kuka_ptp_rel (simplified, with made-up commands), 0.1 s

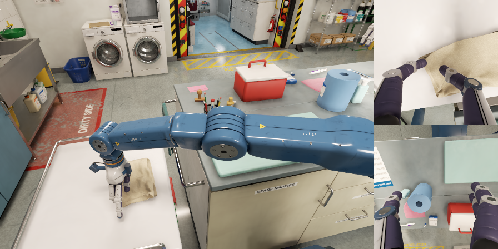R joints 162 0 76 0 -85 -90, 546 -225 422, 0 0 -100, 0 100 0, 126, tips 0 -75 146, 12 74 147, -12 74 147. L joints 110 69 25 -19 -73 100, 346 805 71, -2 0 -100, 95 -31 -2, 50, tips 0 15 146, 12 -25 147, -12 -79 144. Torso joints 783. Camera -136 678 676, 79 -15 -59, -21 -98 -3

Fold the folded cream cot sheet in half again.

R: PTP_REL {A1 0.07, A2 0.01, A3 0.08, A4 -0.01, A5 0.03, A6 0.00}
L: PTP_REL {A1 -0.39, A2 0.08, A3 0.25, A4 0.35, A5 0.44, A6 -0.11}
L: GRIP(50.4)
